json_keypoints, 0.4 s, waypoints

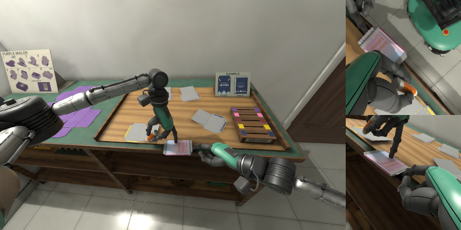R 430 14 752, -4 47 -88, 73 61 30, 0, tips 33 78 95, 28 109 122, 5 40 64, -10 38 59, -22 37 55. L 446 222 826, -22 59 -78, 10 81 58, 12, tips 15 -31 124, 21 -59 127, 4 -58 126, -19 -140 102, -20 -37 55. Base. Head 18 29. Camera 189 28 1204, 69 27 -67, 30 -95 -7
{"right": {"points": [434.9, -43.0, 857.6, 422.6, 7.8, 749.1, 437.2, 20.1, 755.1], "thumb": [32.6, 77.8, 94.6], "index": [27.8, 109.3, 121.5], "middle": [5.2, 40.1, 64.0], "ring": [-10.3, 37.9, 58.9], "little": [-21.8, 37.2, 54.8]}, "left": {"points": [472.6, 151.1, 919.3, 447.4, 234.5, 835.2, 444.4, 208.7, 816.6], "thumb": [15.4, -31.4, 123.9], "index": [21.1, -59.1, 126.9], "middle": [4.0, -57.6, 125.6], "ring": [-19.1, -140.4, 101.8], "little": [-20.4, -37.3, 54.7]}, "base": [0.0, 0.0, 0.000], "head": [0.315, 0.511]}

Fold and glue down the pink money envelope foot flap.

{"right": {"points": [432.9, -35.3, 865.4, 420.4, 15.4, 757.0, 435.0, 27.8, 762.9], "thumb": [32.5, 77.7, 94.7], "index": [28.6, 109.2, 121.0], "middle": [5.2, 39.7, 64.0], "ring": [-10.4, 38.1, 58.9], "little": [-22.1, 36.8, 55.5]}, "left": {"points": [473.6, 150.7, 912.2, 446.4, 232.1, 827.8, 444.4, 216.4, 815.6], "thumb": [16.5, -42.9, 120.7], "index": [20.6, -50.7, 123.9], "middle": [4.1, -52.9, 123.3], "ring": [-21.5, -135.8, 105.9], "little": [-20.2, -36.7, 55.3]}, "base": [0.0, 0.2, 0.000]}
